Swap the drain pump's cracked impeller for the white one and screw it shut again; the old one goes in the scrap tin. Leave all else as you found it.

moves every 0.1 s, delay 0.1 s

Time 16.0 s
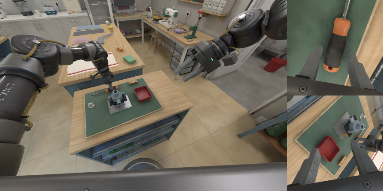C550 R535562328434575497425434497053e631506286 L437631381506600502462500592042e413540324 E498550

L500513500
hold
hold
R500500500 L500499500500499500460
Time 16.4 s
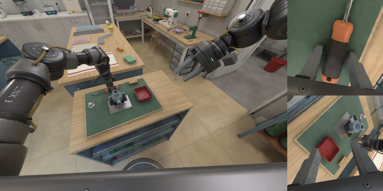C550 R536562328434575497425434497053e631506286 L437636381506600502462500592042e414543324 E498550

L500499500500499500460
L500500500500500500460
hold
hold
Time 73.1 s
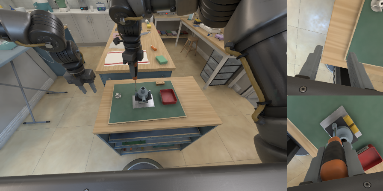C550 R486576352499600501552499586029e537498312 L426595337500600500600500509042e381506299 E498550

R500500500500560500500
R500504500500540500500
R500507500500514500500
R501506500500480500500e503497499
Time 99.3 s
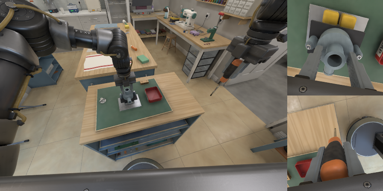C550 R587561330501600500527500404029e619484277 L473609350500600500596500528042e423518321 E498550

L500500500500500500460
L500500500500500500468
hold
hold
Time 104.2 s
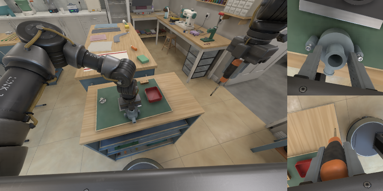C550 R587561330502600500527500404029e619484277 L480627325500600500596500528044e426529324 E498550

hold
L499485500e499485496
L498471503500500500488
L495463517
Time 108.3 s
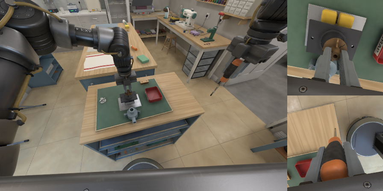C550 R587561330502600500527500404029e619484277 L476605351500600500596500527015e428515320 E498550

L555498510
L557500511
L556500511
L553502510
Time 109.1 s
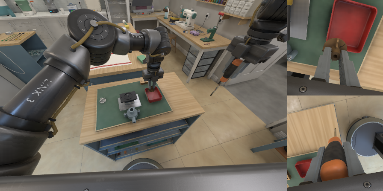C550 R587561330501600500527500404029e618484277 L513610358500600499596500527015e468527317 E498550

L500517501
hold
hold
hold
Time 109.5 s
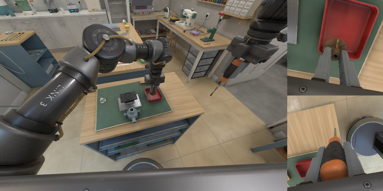C550 R587561330502600500527500404029e619484277 L514616358500600500596500527015e469530317 E498550

hold
L499511503
L499523505
L500531504
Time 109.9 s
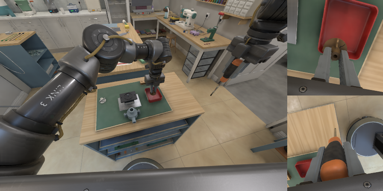C550 R587561330501600500527500404029e619484277 L514619359500600500596500527015e470533318 E498550

L501531502
L501527500
L500519500501500500512
L500510500
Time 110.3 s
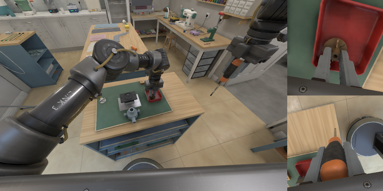C550 R587561330501600500527500404029e619484277 L514630359500600500596500527015e471541318 E498550

hold
hold
hold
hold
L499485499
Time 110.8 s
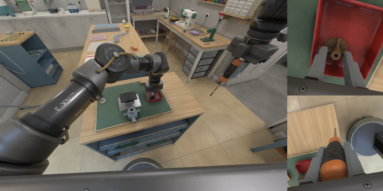C550 R587561330501600500527500404029e619484277 L514632359500600500596500527027e471541318 E498550

L499468499
L498452500e495463496
L493448499500500500511
L475459498
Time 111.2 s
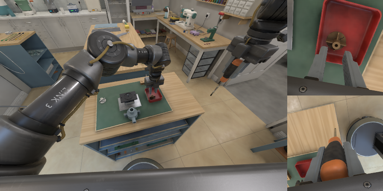C550 R587561330501600500527499404029e619484277 L513616359500600501596500527027e469529317 E498550

L456476497
L442490497
L438497497
L438500496
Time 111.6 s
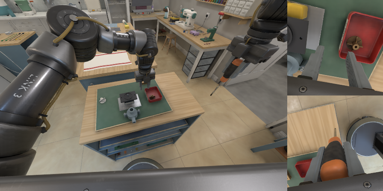C550 R587561330501600500527500404029e619484277 L494610358500600501596500527038e447521321 E498550

L440500495
L441500495
L440500496e447491494
L438500496
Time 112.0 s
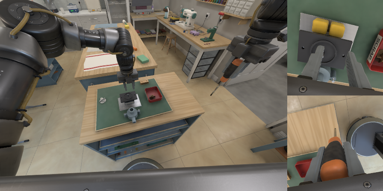C550 R587561330501600500527500404029e619484277 L470610357500600501596500527038e424518321 E498550

L438499496
L439500495
L440500496
L439500496
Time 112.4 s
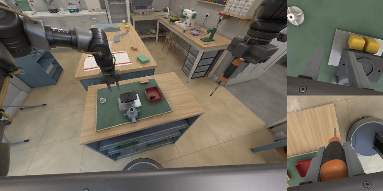C550 R587561330501600500527500404029e619484277 L446610355500600501596500527038e404517316 E498550

L441502496
L451515496
L463530497
L480537499
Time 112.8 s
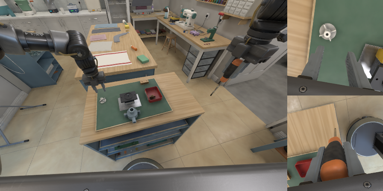C550 R587561330502600500527500404029e619484277 L427615354500600500596500527038e389521311 E498550

L493532500e495524505
L500519500e499518505
hold
hold
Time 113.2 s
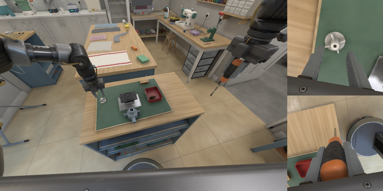C550 R587561330502600500527499404029e619484277 L425624354500600500596500527038e388527312 E498550

hold
L500500500
L500502501500504500500
L500505501500511500500
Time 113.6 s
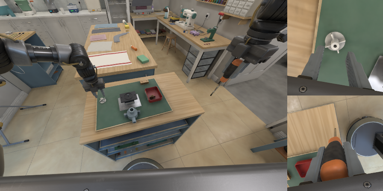C550 R587561330502600500527500404029e619484277 L425624354500600500597500526038e388528312 E498550

L499511500500516500500
L499518500500515500500
L499523500500511500500
L500524500
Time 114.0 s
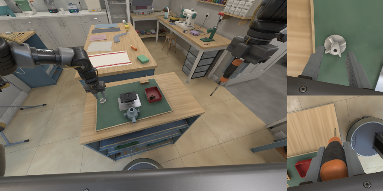C550 R587561330502600500527500404029e619484277 L424630354500600500600500507038e388531314 E498550

L500518500500502500500
L500510500
hold
hold
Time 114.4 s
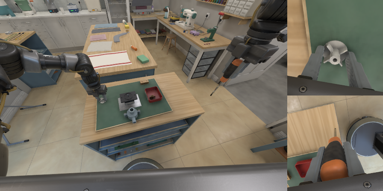C550 R587561330502600500527500404029e619484277 L424635354500600500600500506038e389534315 E498550

L500499499500500500495
hold
L500500500
hold
L500500500500500500495
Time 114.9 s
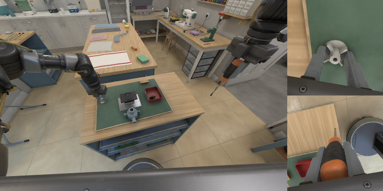C550 R587561330502600500527500404029e619484277 L424635354500600500600500506033e389534315 E498550

hold
L500500500500500500495
hold
L500500499500500500495
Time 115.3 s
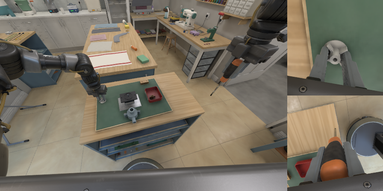C550 R587561330502600500527500404029e619484277 L424635354500600500600500506023e389534315 E498550

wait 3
L500500500500500500505
hold
hold
L500487500
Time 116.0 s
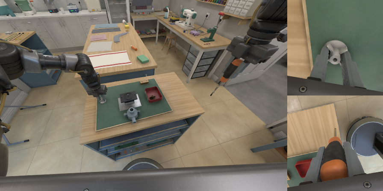C550 R587561330502600500527500404029e619484277 L424635354500600500600500506022e389534315 E498550

L500473500
L500458500
L501451500e500467491
L506449499
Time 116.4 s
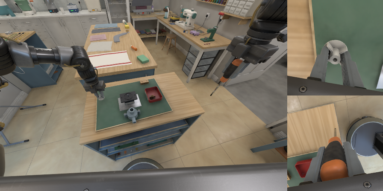C550 R587561330502600500527499404029e619484277 L424622354500600501600500506022e388525312 E498550

L514453499
L529469497
L544486497
L552497496
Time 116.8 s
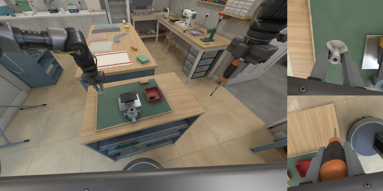C550 R587561330502600500527500404029e619484277 L435608353500600500600500506022e394517312 E498550

L555500496
L555500496e539498513
L553500495
L553499495
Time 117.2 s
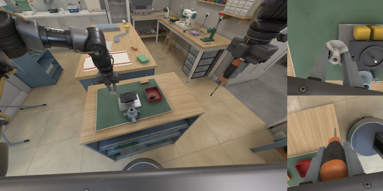C550 R587561330502600500527500404029e619484277 L456608352500600500600500506022e409516318 E498550

L550500495
L539503497
L526506498
L513505499
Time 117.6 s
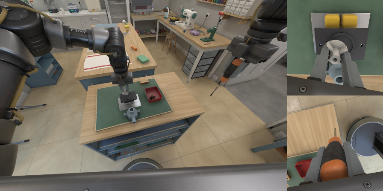C550 R587561330501600500527500404029e618484277 L472609350499600500600501506022e422518321 E498550

hold
hold
hold
hold
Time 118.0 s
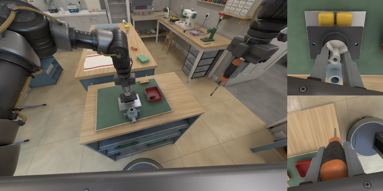C550 R587561330502600500527500404029e619484277 L473610350500600500600500506022e423519321 E498550

hold
L500502500
L500504500
L500506500
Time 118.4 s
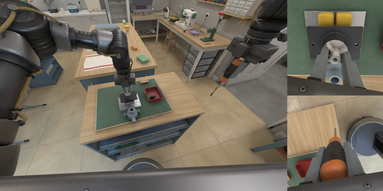C550 R587561330502600500527500404029e619484277 L473610350500600500600500506022e423519321 E498550

L499506500
L499506500
L500506500
L500507500
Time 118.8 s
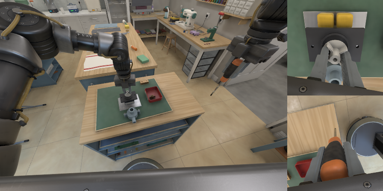C550 R587561330502600500527500404029e619484277 L473613350500600500600500506022e423521322 E498550

L500506500
L500506500
L500506500
L500507500
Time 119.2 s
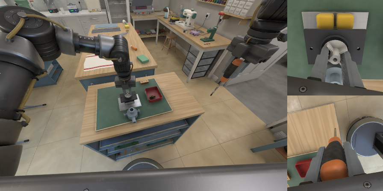C550 R587561330502600500527500404029e619484277 L473615350500600500600500506022e423522322 E498550

L500506500
L500506500
L500506500
hold
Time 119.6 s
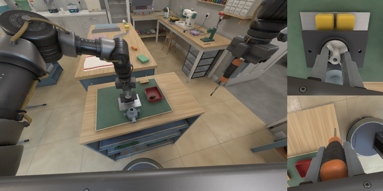C550 R587561330502600500527500404029e619484277 L473618350500600500600500506022e423524323 E498550

hold
hold
L500500500
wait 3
L500500500500500500514
hold
hold
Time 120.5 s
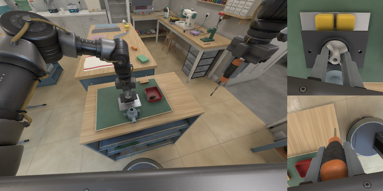C550 R587561330502600500527500404029e619484277 L473618350500600500600500506022e423524323 E498550

hold
hold
hold
L500490499
L501480496500499500508
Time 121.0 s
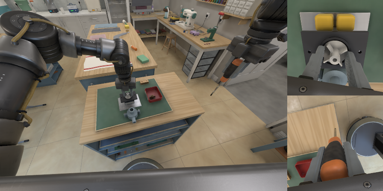C550 R587561330502600500527500404029e619484277 L473618350500600500600500506036e423524323 E498550

L504477483500496500500
L508483468500492500500
L512490457500489500500
L513497454500488500500
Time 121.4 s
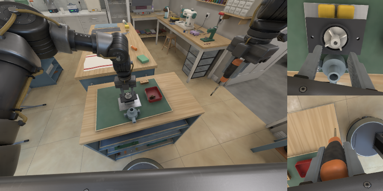C550 R587561330501600500527500404029e619484277 L475610342500600500599500513044e421519321 E498550

L513506456500489500500
L511513462499491500500e508506503
L507518476499494500500
L503519490
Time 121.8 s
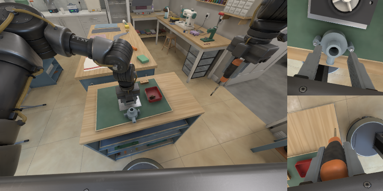C550 R587561330502600500527500404029e619484277 L480613326500600500596500526044e424521322 E498550

L500513498
L499506500
hold
hold
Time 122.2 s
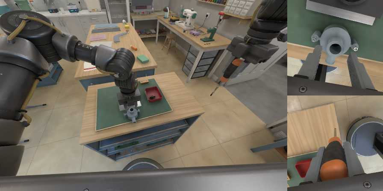C550 R587561330502600500527500404029e619484277 L480617325500600500596500528044e424524323 E498550

hold
L500510500
L500520501
L500525500
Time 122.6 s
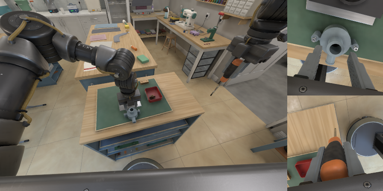C550 R587561330501600500527500404029e619484277 L480619325500600500596500528044e425527324 E498550

L500521500
L500513499
L500505500
hold
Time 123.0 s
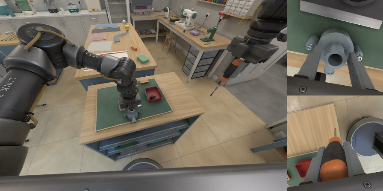C550 R587561330502600500527500404029e619484277 L480627325500600500596500528044e425531325 E498550

L500500500500501500460
L500500500500501500460
L500500500500500500460
L500500499500500500460
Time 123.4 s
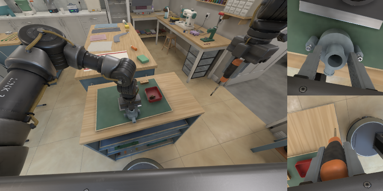C550 R587561330502600500527500404029e619484277 L480627325500600500596500527036e426531325 E498550

L500499499500500500468
hold
hold
L500500500
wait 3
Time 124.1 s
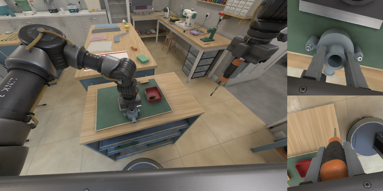C550 R587561330502600500527500404029e619484277 L480627325500600500596500527031e426531325 E498550

hold
L500487500
L500474500
L500459500
L499451500
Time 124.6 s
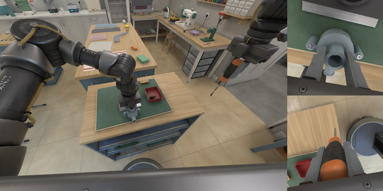C550 R587561330502600500527499404029e619484277 L481618325500600500596500527031e424525323 E498550

L499447503e495453484
L497451508e497452481
L493465523e496466485
L488481538
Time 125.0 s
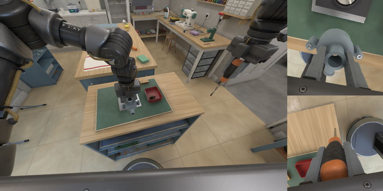C550 R587561330501600500527500404029e619484277 L479600329500600500596500527031e423509317 E498550

L486494548
L485499549
L488503539
L492503526
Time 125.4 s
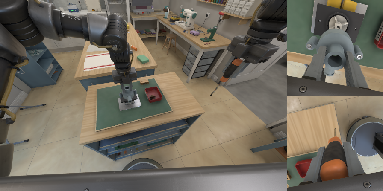C550 R587561330502600500527499404029e619484276 L474598346500600499596500527031e423510317 E498550

L496503513
hold
hold
hold
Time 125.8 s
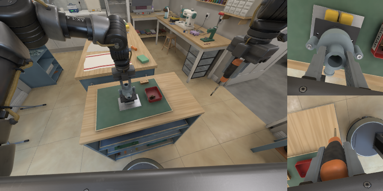C550 R587561330502600500527500404029e619484277 L473599350500600500596500527031e423511318 E498550

hold
hold
L500499499
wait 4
L500503500
L500506500
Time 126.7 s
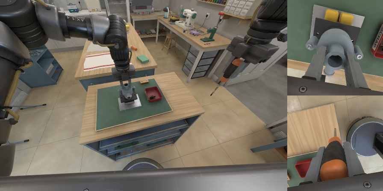C550 R587561330502600500527500404029e619484277 L473599350500600500596500527031e423511318 E498550

L500511500
L500513500
L500513500
L500510500
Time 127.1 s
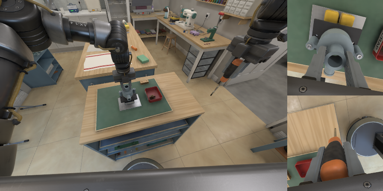C550 R587561330502600500527500404029e619484277 L473604350500600500596500527031e423514319 E498550

L500507500
L500505500
L500503500
L500502499
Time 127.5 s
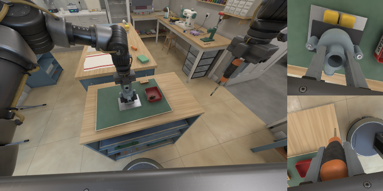C550 R587561330502600500527500404029e619484277 L473607350500600500596500527031e423516320 E498550

hold
hold
L500499500
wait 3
L500500500
hold
L500501500
hold
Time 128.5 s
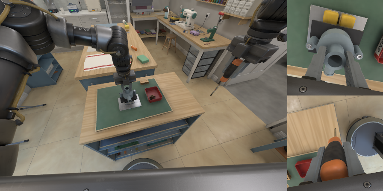C550 R587561330502600500527500404029e619484277 L473607350500600500596500527031e424516320 E498550

L500502499
L500502499
L499502499
hold
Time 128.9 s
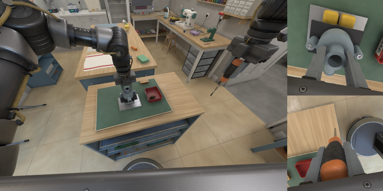C550 R587561330502600500527500404029e619484277 L473608350500600500596500527031e423517320 E498550

L499501500
L500502500
L500503500
L500503500
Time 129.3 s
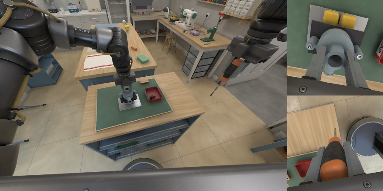C550 R587561330502600500527500404029e619484277 L473609350500600500596500527031e423517321 E498550

hold
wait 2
L500501500500500500515
hold
hold
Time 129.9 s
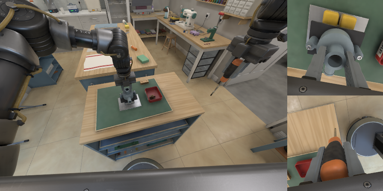C550 R587561330502600500527500404029e619484277 L473609350500600500596500527031e423518321 E498550

hold
hold
hold
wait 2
L500486499e500487495
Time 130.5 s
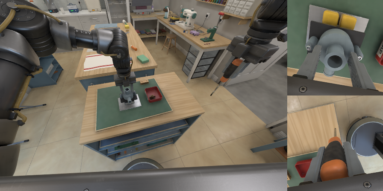C550 R587561330502600500527500404029e619484277 L473609350500600500596500527046e424518321 E498550

L498473499500499499506
L491464496499492495500
L482465493497484490500
L471470490495474483500
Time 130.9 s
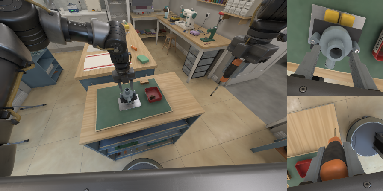C550 R587561330501600500527500404029e618484277 L471599349504600499594497533052e415511317 E498550

L462477488493467479500
L457480487491462476500
L457480486489462475500
L458479486486463476500e421528454
